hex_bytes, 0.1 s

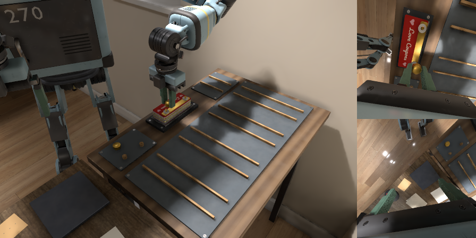R -358 372 461, 0 100 0, 95 0 32, 110. L -42 539 729, 1 100 0, 75 0 -66, 24. Base. Camera 627, -1 64 77, 100 2 0

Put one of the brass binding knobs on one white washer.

80080080080080080000091A7EE7F6800800800DCC800800800
